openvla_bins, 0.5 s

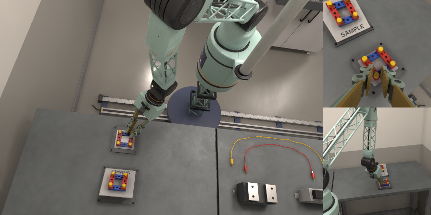R -153 123 1209, -49 67 56, -68 -70 24, 21. Base. Camera 1226, 12 -42 -90

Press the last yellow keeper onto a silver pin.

130 122 116 128 128 128 43 128 128 128
